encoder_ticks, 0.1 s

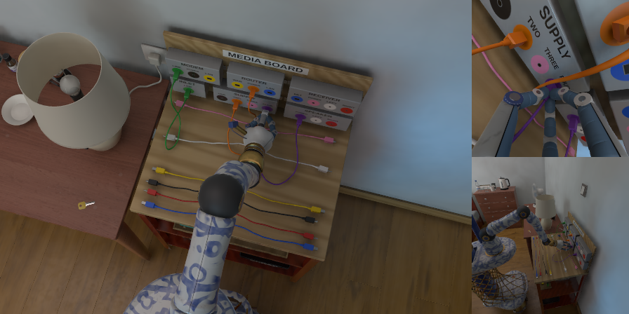R joints 7 57 -4 103 -5 -44 66, 724 -114 844, 90 -12 -42, 10 -89 45, 4, tips 0 -11 145, 6 4 144, -11 6 146. Torso joints 523. Base. Camera 92 -105 2248, 33 4 -94, 12 -99 0
2133,2693,1998,3218,1986,1542,2800,4,0,-11,145,6,4,144,-11,6,146,523,0,0,2048

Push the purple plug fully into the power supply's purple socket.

2134,2697,1999,3218,1989,1527,2798,2,0,-12,145,10,5,145,-9,6,145,523,1,0,2048
